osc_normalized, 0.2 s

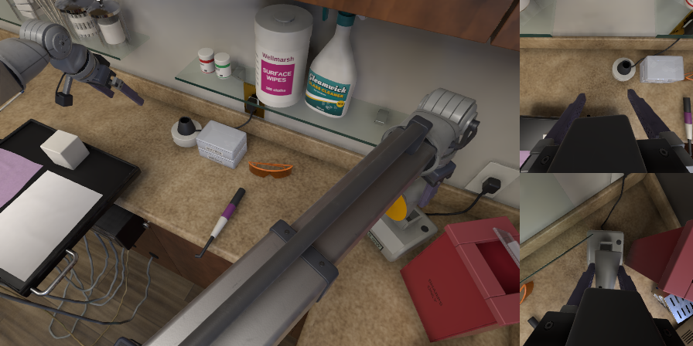R 805 -475 220, 16 -19 -97, -62 -78 5, 41. L 754 254 238, 45 5 -89, 12 -99 0, 80. Camera 356 -332 747, 53 26 -81, 44 -90 1

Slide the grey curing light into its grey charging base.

[0.102, -0.095, 0.003, 0.029, -0.028, 0.058, 0.21, 0.000, 0.000, 0.000, 0.000, 0.000, 0.000, -1.00]
